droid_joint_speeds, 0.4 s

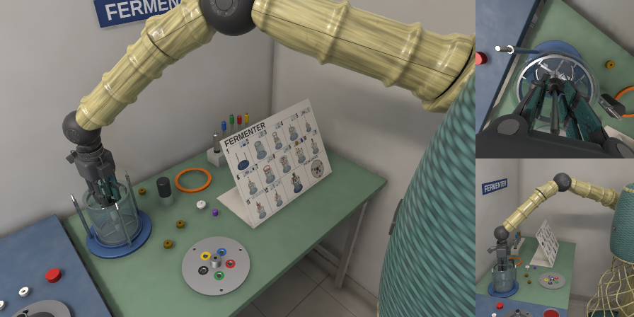R joints 110 -13 15 61 -13 -49 27, 908 66 160, 0 0 -100, -1 -100 0, 28. Torso joints 750. Base. Camera 208 408 784, 46 -66 -59, -83 -56 -2

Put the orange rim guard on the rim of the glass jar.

[0.26, 0.04, 0.05, 0.12, 0.06, -0.14, -0.01, 0.75, 0.000, 0.000, 0.000, 0.000]
